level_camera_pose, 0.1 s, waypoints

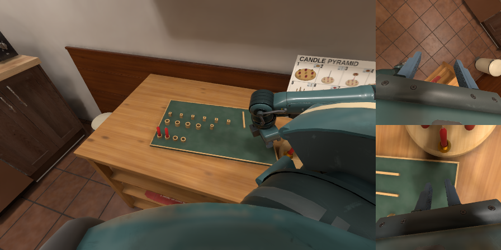R 297 452 354, 43 90 6, 11 1 -99, 27. L -483 208 142, -39 91 -13, -32 0 95, 70. Base. Head -34 46. Camera 551, 0 72 70, 100 0 0
R574613339543590506511501401027 L379552285461591487468500595070 B500500500 E500500

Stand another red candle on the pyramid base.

R546616346489599501507501400028 L379552285460591487468500595070 E502500
